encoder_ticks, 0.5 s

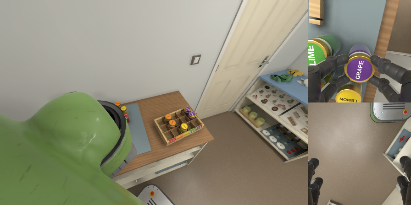R joints 30 -36 91 64 105 165 -15, 379 -369 1066, 0 0 -100, 0 100 0, 126, tips 18 -74 147, 18 74 147, -18 74 147, -18 -74 147. L joints 86 17 38 47 135 128 25, 115 712 957, 0 0 -100, -92 38 0, 32, tips 19 24 146, 18 -24 146, -18 -22 146, -18 22 146. Torso joints 822. Base. Head 42 47. Camera 90 56 1669, 51 45 -73, 67 -74 0
2390,1637,3080,2772,3241,3924,1875,126,18,-74,147,18,74,147,-18,74,147,-18,-74,147,3030,2243,2478,2586,3581,3502,2338,32,19,24,146,18,-24,146,-18,-22,146,-18,22,146,822,0,0,2048,2526,2584

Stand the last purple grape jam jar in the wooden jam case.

2392,1639,3078,2771,3242,3923,1874,126,18,-74,147,18,74,147,-18,74,147,-18,-74,147,3012,2187,2706,2543,3402,3747,2179,17,18,6,140,18,1,137,-18,2,137,-18,0,137,822,0,0,2048,2524,2583
